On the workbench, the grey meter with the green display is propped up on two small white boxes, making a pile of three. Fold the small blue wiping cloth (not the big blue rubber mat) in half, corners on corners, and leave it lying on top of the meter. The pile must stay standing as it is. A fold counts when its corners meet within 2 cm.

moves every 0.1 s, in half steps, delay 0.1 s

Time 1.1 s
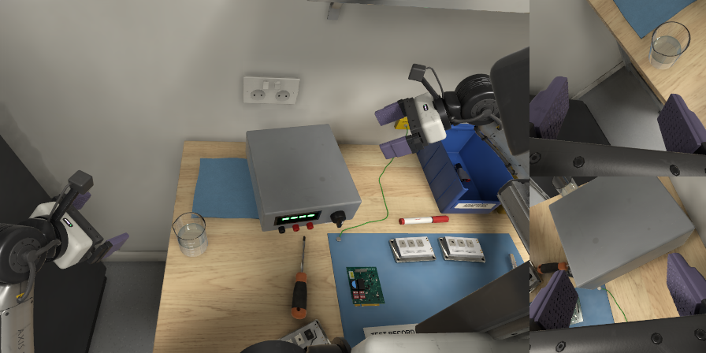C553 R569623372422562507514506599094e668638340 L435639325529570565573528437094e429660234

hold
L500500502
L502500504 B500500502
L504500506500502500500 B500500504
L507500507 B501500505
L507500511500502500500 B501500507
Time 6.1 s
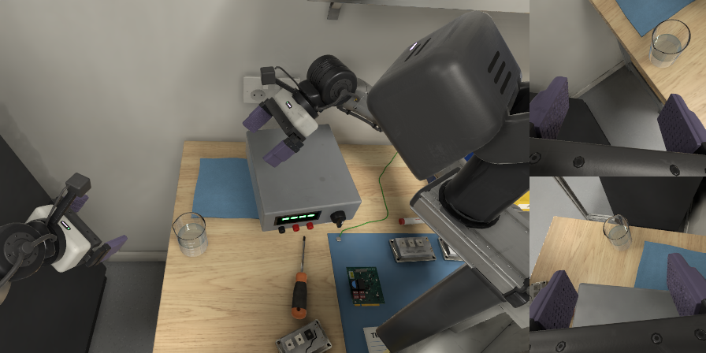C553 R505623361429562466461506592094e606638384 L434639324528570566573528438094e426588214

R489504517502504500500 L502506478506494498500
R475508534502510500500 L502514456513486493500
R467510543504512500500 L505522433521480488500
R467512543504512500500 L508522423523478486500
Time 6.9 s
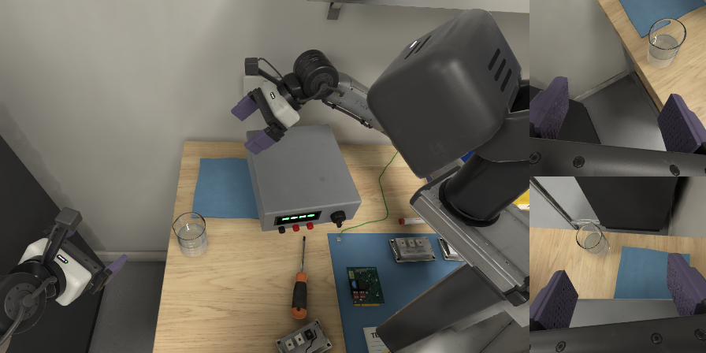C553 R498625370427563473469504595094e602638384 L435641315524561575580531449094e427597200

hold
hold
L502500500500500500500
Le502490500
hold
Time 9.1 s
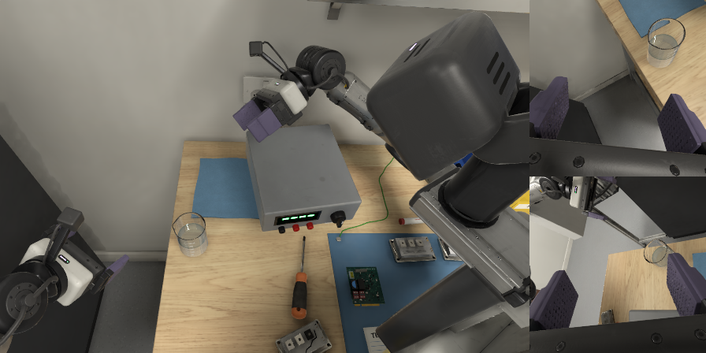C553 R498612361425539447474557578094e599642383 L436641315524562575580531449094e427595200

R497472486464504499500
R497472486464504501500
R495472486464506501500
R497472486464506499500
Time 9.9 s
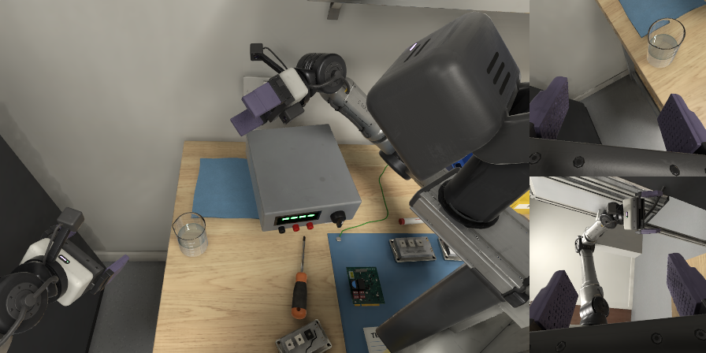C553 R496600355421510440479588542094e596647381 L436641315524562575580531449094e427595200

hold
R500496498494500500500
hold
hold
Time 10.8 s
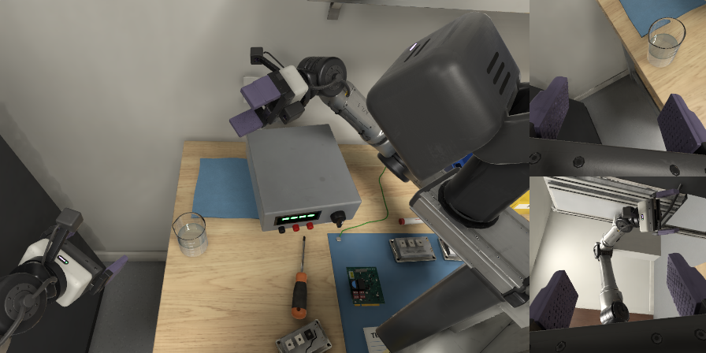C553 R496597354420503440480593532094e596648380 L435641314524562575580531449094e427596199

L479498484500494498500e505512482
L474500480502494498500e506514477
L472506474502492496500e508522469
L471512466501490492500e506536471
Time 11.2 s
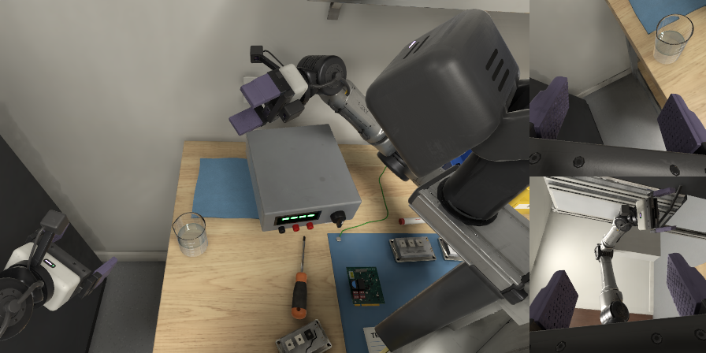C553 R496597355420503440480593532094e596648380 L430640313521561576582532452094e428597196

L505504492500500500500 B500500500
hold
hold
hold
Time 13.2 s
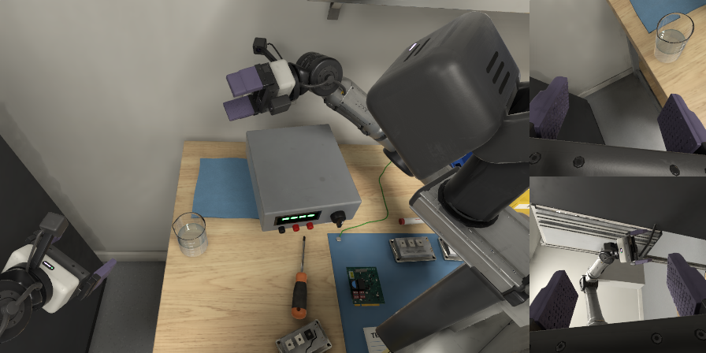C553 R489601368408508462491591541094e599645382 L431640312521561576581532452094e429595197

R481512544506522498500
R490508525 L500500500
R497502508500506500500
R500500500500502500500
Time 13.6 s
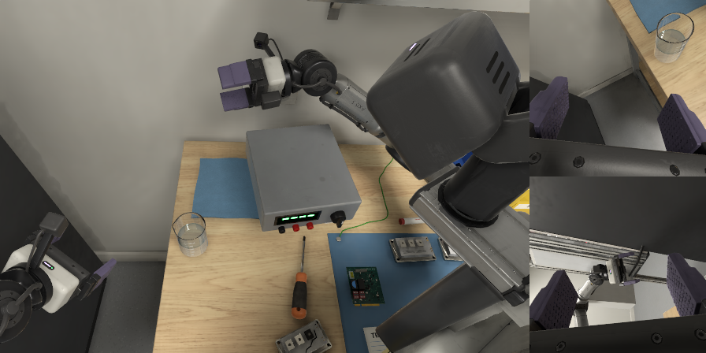C553 R486603376404510475498589545094e599642383 L431640312521561576581532452094e429595197

hold
hold
R494510496510496497500
R489518491522490496500
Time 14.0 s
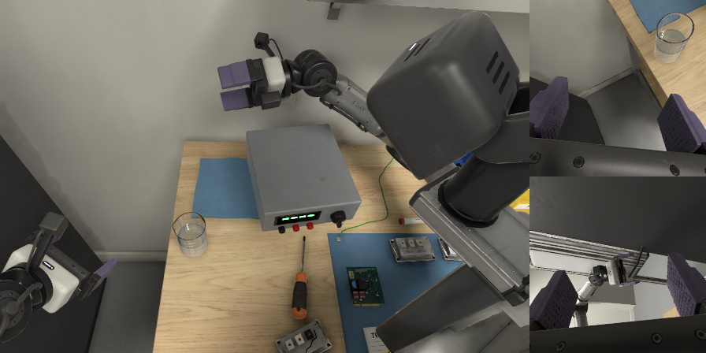C553 R486603376404510475498589545094e599642383 L431640312521561576581532452094e429595197

R485524487530486496500
R485526487534486493500
R483526485534484493500
R483526485534484493500
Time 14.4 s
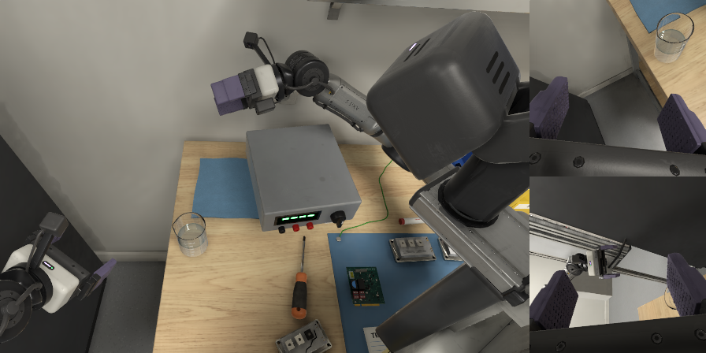C553 R483608373407520470496578563094e596641383 L431640312521561576581532452094e429595197

R485526487534484493500
R485526489534486493500
R485526489534486495500
R485526489534486495500
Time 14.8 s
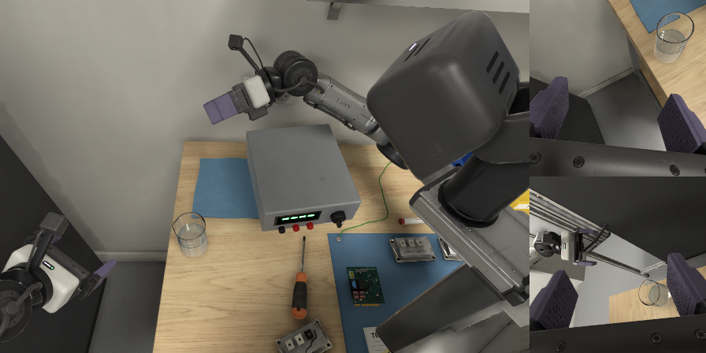C553 R479614370412534466491558581094e591638382 L431640312521561576581532452094e429595197

R485526489534484493500
R485526487534484493500
R485524489534486493500
R485526489536486493500
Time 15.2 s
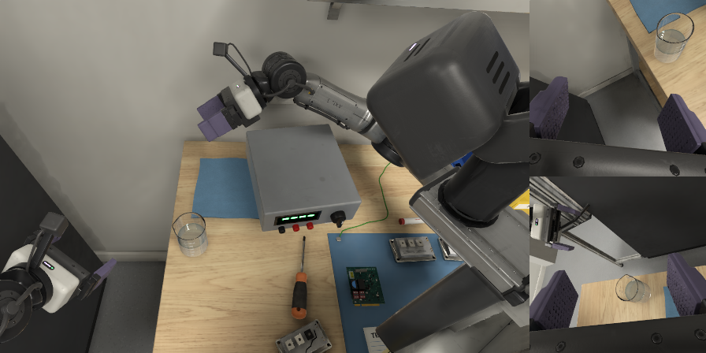C553 R477618368417544465484541590094e588636382 L431640312521561576581532452094e429595197

R485526489536484493500
R485526489534484493500
R485524491534486495500
R485526489534486495500
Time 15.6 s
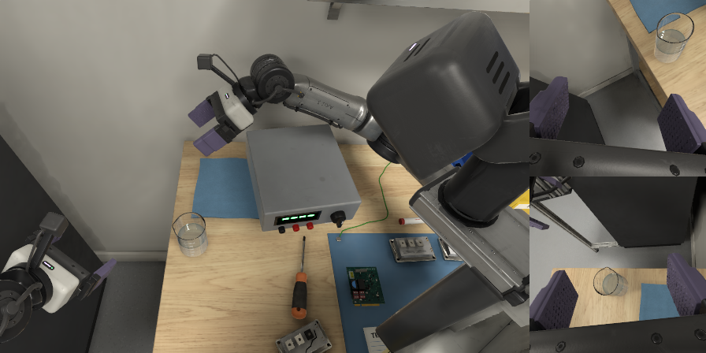C553 R473624366424557470474516595094e583632381 L431640312521561576581532452094e429595197

R485522489530488494500
R487518493524490494500
R494512496514494497500
hold
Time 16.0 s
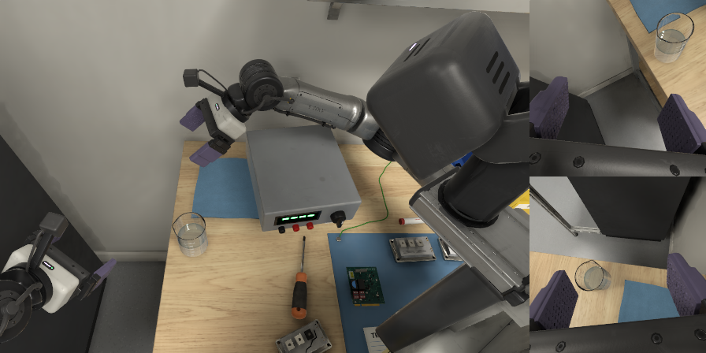C553 R471628364428564475468500595094e580629380 L431640312521561576581532452094e429595197

hold
hold
B500500499
B503498489
B508495472
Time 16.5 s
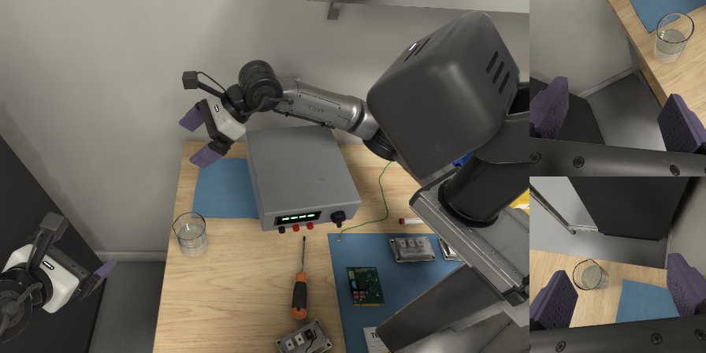C553 R471628364428564475468500595094e581629381 L431640312521561576581532452094e428595198

B512493456
B514493451
B512494457
B508496474
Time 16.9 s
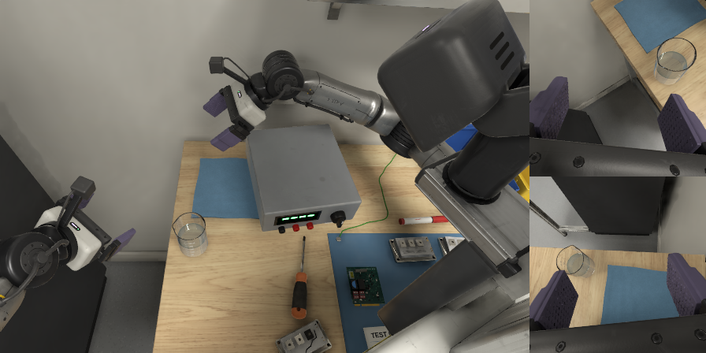C553 R483628379425564483478500597094e593629383 L438640331529561574576532444094e423595217

hold
hold
hold
hold
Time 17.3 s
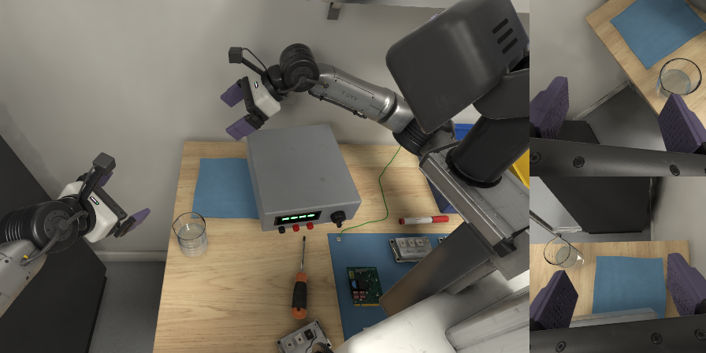C553 R488628385425564486482500598094e599629384 L441640339532561572573532440094e422595226

hold
hold
hold
hold
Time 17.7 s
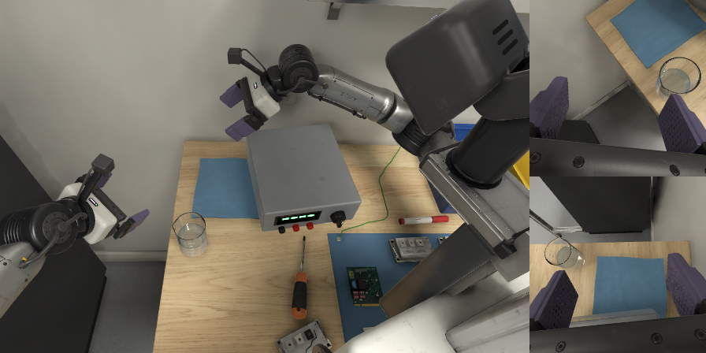C553 R488628384425564486482500598094e599629384 L441640339532561572573532440094e422595225

hold
hold
L498500498
L496500496500498500500
L490500495
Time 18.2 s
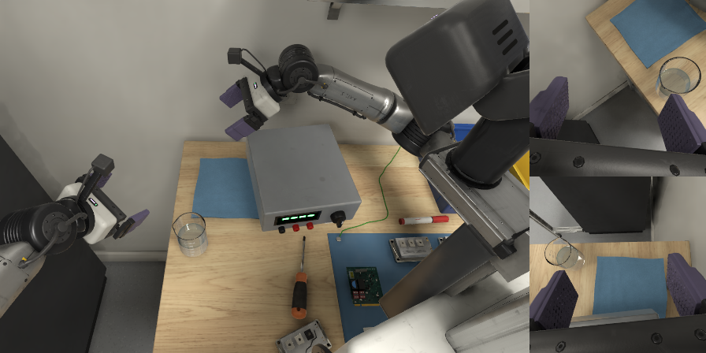C553 R488628384425564486482500598094e599629384 L441640338532561572573532440094e422595225

L485498491500496498500
L481500489500494496500
L479500488502494496500e500520480
L477502486502494494500e502518476
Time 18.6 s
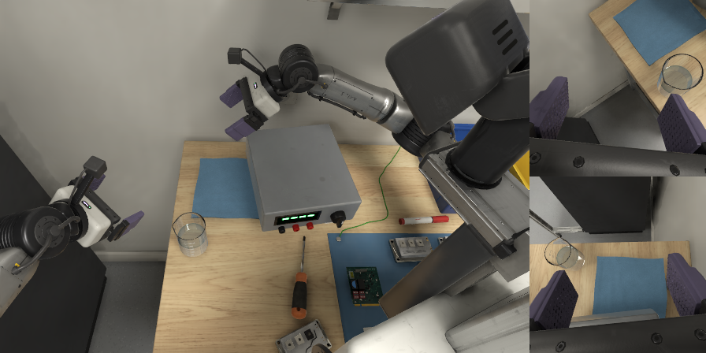C553 R488628384425564486482500598094e599629384 L438640337531561573576531443094e422598222

L475502484502494494500e502526478
L475504484499494492500
L477506486499494492500
L481510487501494490500
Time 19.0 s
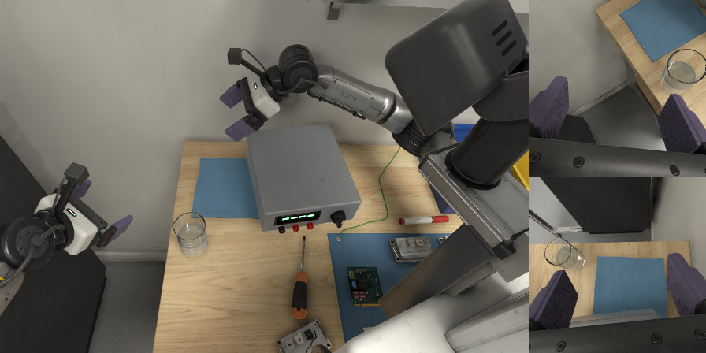C553 R488628384425564486482500598094e599630384 L433640334530559575579528446094e422603218

L485512491501496490500e499550486
L492514497501498488500e498552494
L496514502501500488500e496554500
Re500502502 L503516508499500488500e496556506
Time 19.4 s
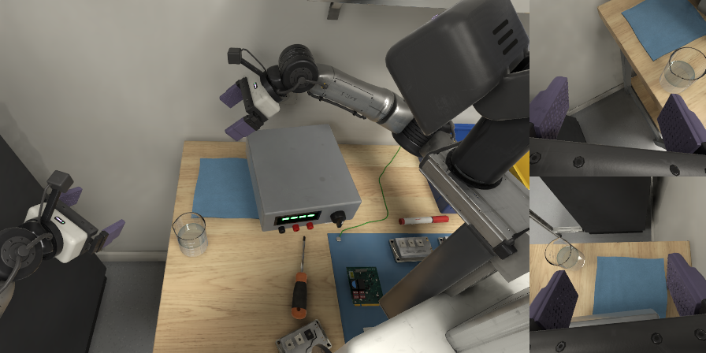C553 R488628384425564486482500598094e599629384 L430642332533556576583522448094e422612215

L509516513499504488500e495556514
L518512521501506488500e494554527
L522514526499510488500e494554531
L528510530499510490500e493544541
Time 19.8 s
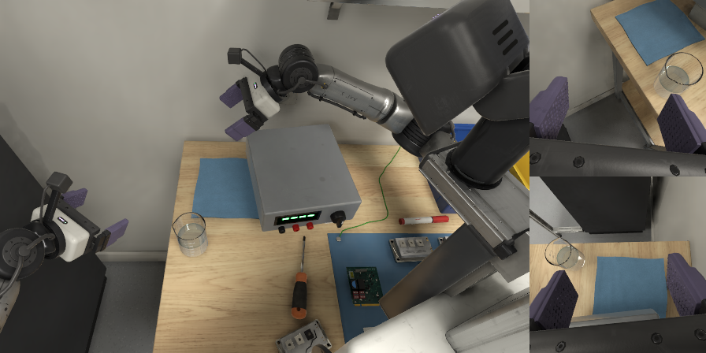C553 R488628384425564486482500598094e599629384 L431646334539553575583515446094e421624218

L533506535499512492500e492534547
L537504537498514494500e492530551
L539498537498516496500e494528551
L541496539498516498500e494520555
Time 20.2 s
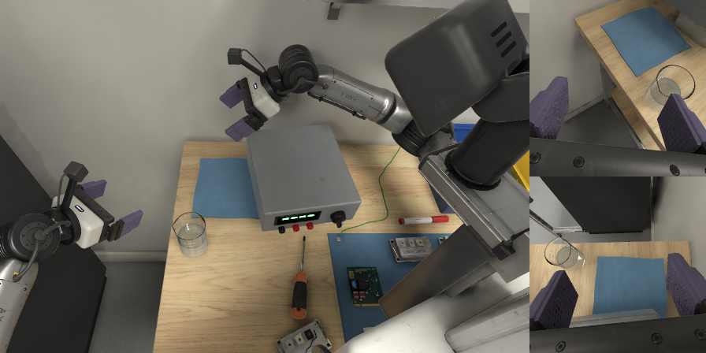C553 R488628384425564486482500598094e599630384 L438647341548551571579510439094e419632227

L541496537498516500500e494512555
L541492535496514500500e495504557
L539490531496514502500e496502550
L536490529496514504500e498500548
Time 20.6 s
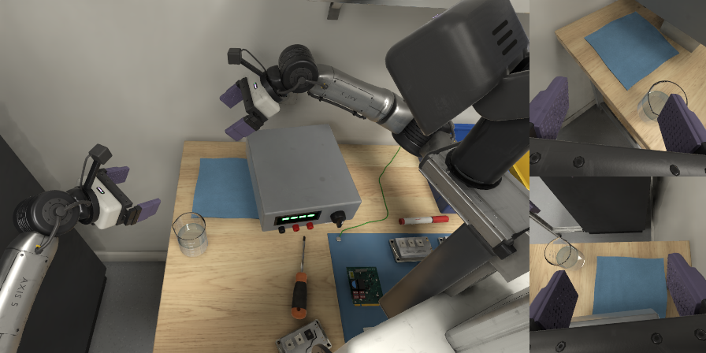C553 R488628384425564486482500598094e599629384 L447646349556552564572508431094e418635239

L532490526496512504500e497492542
L528490522498510504500e499494538
L524492518498508504500e498492528
L519494515498508504500e500494528
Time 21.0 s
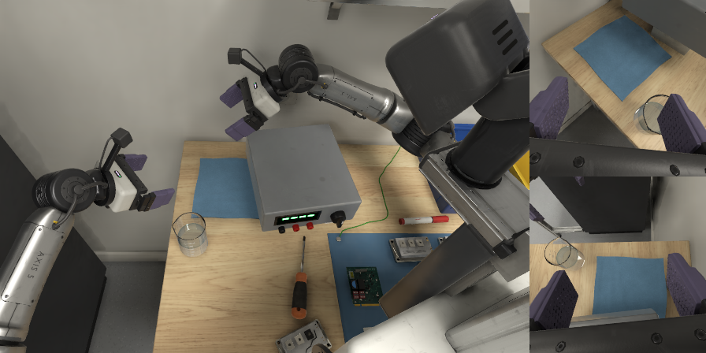C553 R488628384425564486482500598094e599629384 L453644354560555558565508424094e418634248

L515494511498506502500e500494520
L510496505
L504498502
hold
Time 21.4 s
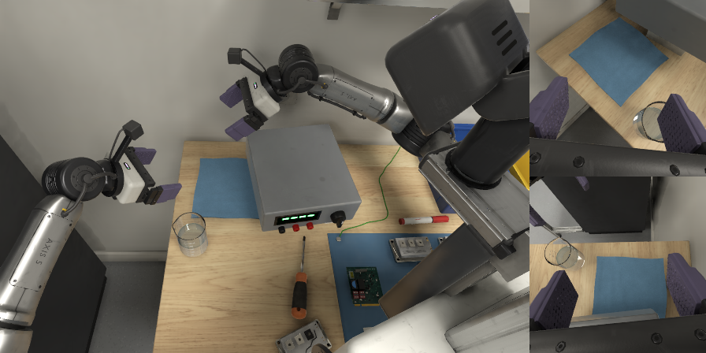C553 R488628385425564486482500598094e599630384 L457643357561557554562508422094e418633252

hold
hold
L506496520498510502500
L511490543494518502500
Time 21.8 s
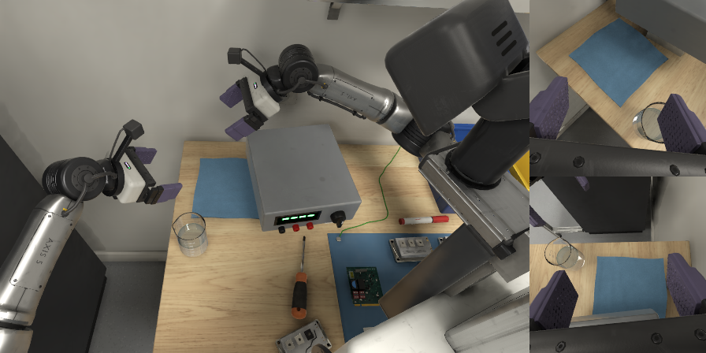C553 R488628384425564486482500598094e599629384 L457643357562558553560508420094e418633254

L519482567492528503500
L520478579490532503500
L521476581490534505500
L520478579490534505500
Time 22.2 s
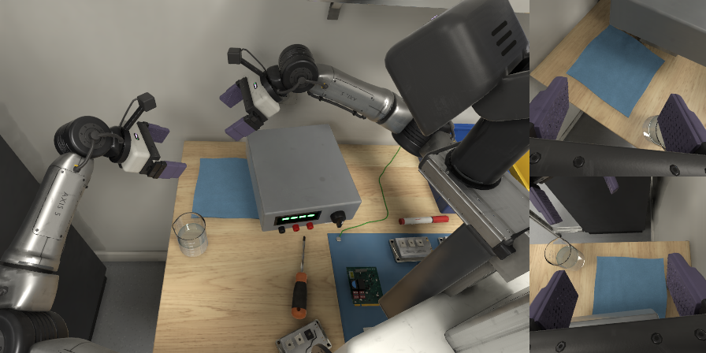C553 R488628384425564486482500598094e599629384 L461639372571562534541504409094e423633278

L517482565492528503500
L514488547494520502500
L506494524496510502500
L503498508
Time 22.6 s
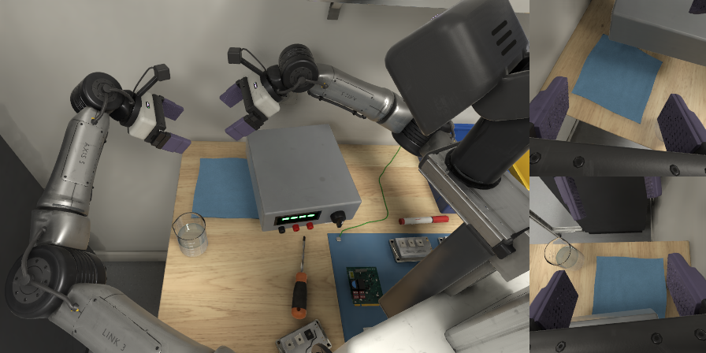C553 R488628385425564486482500598094e599629384 L464636382574564521527500404094e430630293

hold
hold
L504522502500506500490
L510546501500512498472
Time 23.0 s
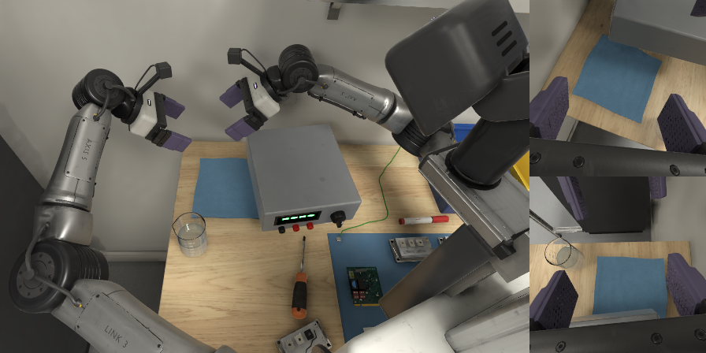C553 R488628384425564486482500598094e599629384 L464636383574565520526500403094e431629295

L520574502500518498500
L526590502502524496460
L526600502502526496466
L526600502500524498468
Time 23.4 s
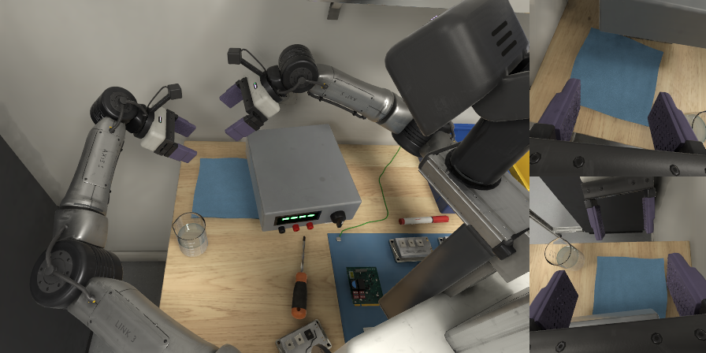C553 R488628384425564486482500598094e599629384 L468652383577563509512500401067e434635298

L526596502500520498500
L528592502500514498500
L528586500
L528580500500502500500
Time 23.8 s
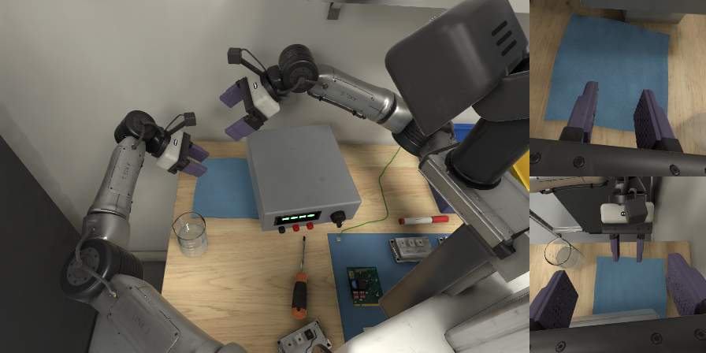C553 R488628384425564486482500598094e599629384 L473671384579561499499500400040e440645302

L522570500e512524501
L518556501e510518501
L510538501
L506528500
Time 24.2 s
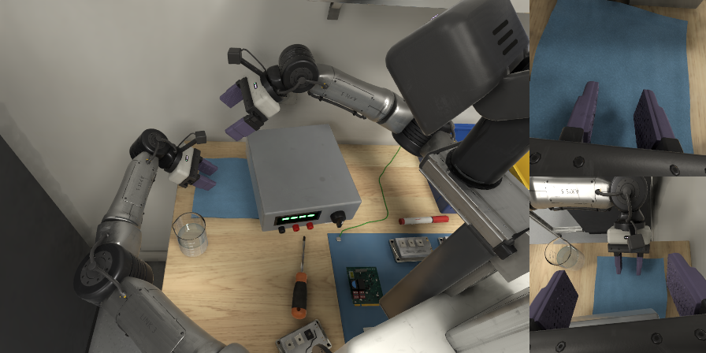C553 R488628384425564486482500598094e599629384 L478685384579561499499500400040e443651302

L502522500
L502520500
L502514500
hold
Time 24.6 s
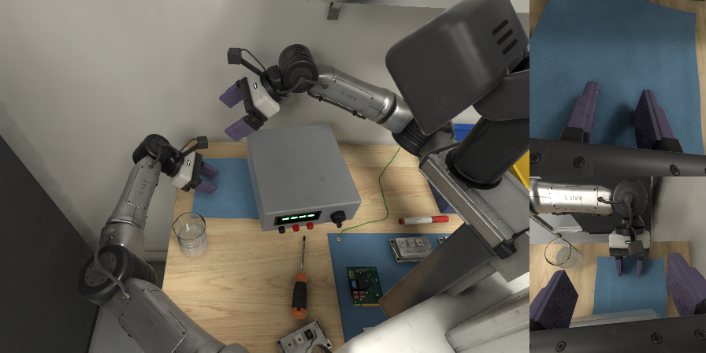C553 R488628384425564486482500598094e599629384 L478688384579561499499500400040e444652303

L502512498500500502500
hold
L500512498
L488512497500500500500
L475510494500500498500
L465510491500500496500
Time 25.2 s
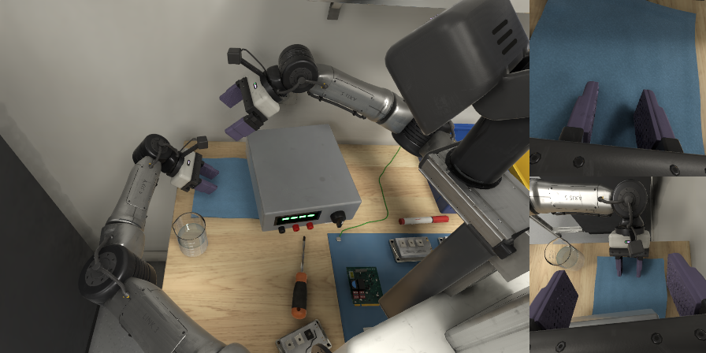C553 R488628385425564486482500598094e599629384 L478688384579561499498500400040e444652303

L461512487
L461512487500500498500
L463512487500500496500
L463512487500500496500
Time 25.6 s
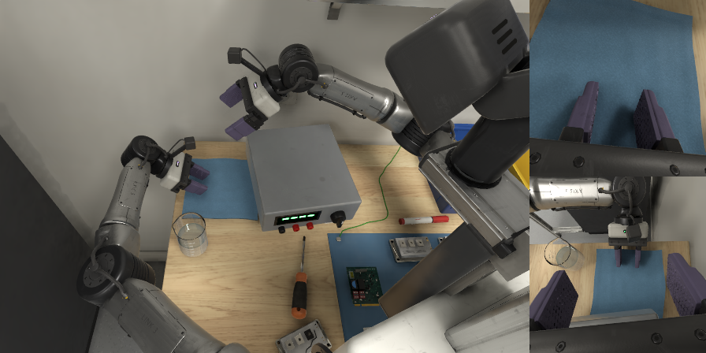C553 R488628385425564486482500598094e599629384 L470688382582558499498501400040e443652302

L463512487498500498500
L463512487498500498500
L463512487500500498500
L465512487500500498500
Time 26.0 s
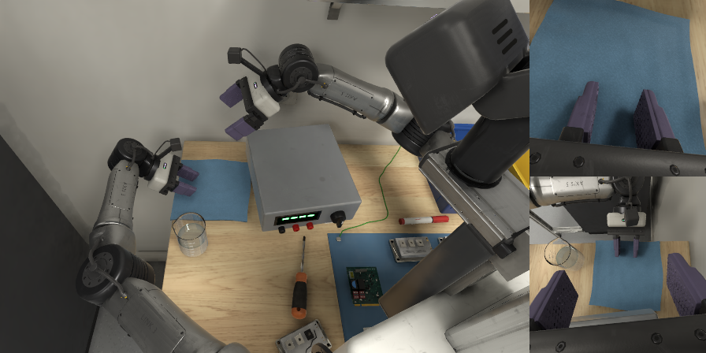C553 R488628385425564486482500598094e599629384 L464688381584555499498500400040e443651302

L467512487500500498500
L479512490
L489512493
hold
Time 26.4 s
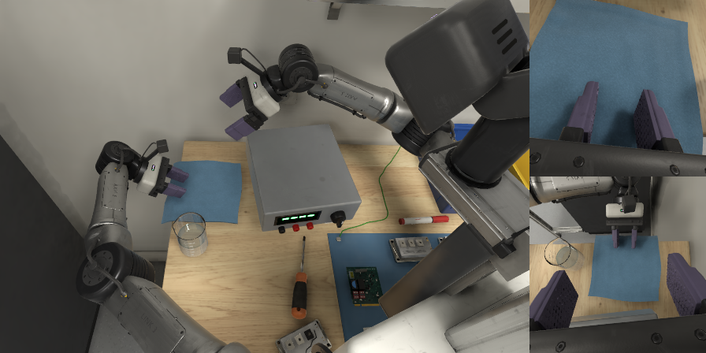C553 R488628385425564486482500598094e599629384 L459687380585552499499501400040e443651303

hold
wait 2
Re510472505
Re519446509
Re523428508 Le500498500
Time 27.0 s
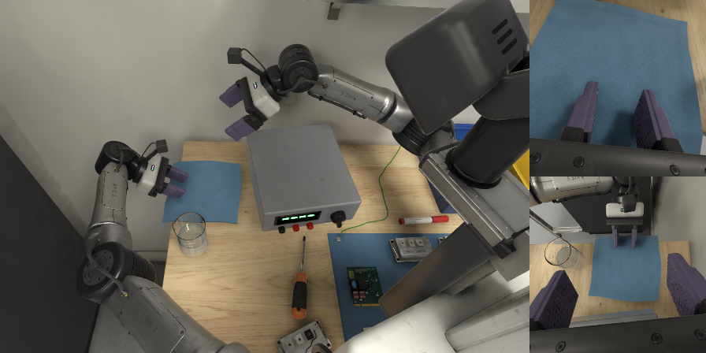C553 R488628384425564486482500598094e599628384 L458687380585552499498501400040e444651303

Re521428506 Le498500498
Re518430503
Re512428497 Le498508496
Re512430495
